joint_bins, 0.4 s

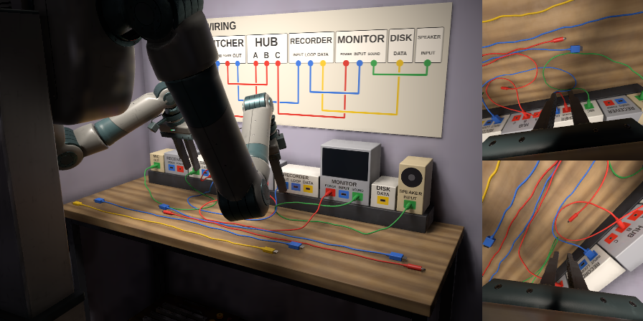R joints 20 9 -15 106 1 -107 79, 615 -237 108, 32 -14 -94, 87 44 23, 20. L joints 31 13 -40 105 20 -102 36, 624 84 135, 35 -6 -93, 15 99 0, 29. Torso joints 923. Base. Camera -599 -724 515, 86 44 -24, 45 -89 -3

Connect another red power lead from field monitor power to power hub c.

129 104 123 118 90 123 177 40 120 150 142 140 141 138 116 58 128 128 128 128
